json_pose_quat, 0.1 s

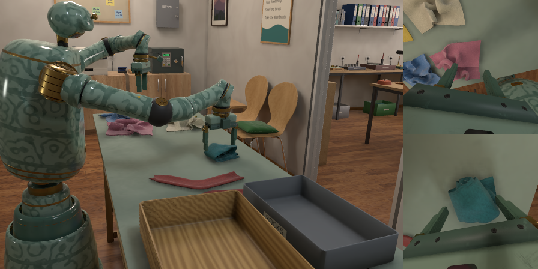R 645 -200 49, 0 2 -100, 99 15 0, 110. L 420 205 211, 1 0 -100, -50 -87 -1, 60. Base. Camera 153 -1426 469, 31 91 -28, 95 -32 2
{"right": {"position": [0.645, -0.200, 0.049], "rotation": [0.007, -0.651, -0.759, -0.009], "gripper": 0.110}, "left": {"position": [0.420, 0.205, 0.211], "rotation": [0.003, -0.967, 0.257, -0.002], "gripper": 0.060}, "base": [0.000, 0.000, 0.000]}

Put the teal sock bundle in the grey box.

{"right": {"position": [0.647, -0.199, 0.038], "rotation": [0.007, -0.651, -0.759, -0.010]}, "left": {"position": [0.420, 0.206, 0.211]}}
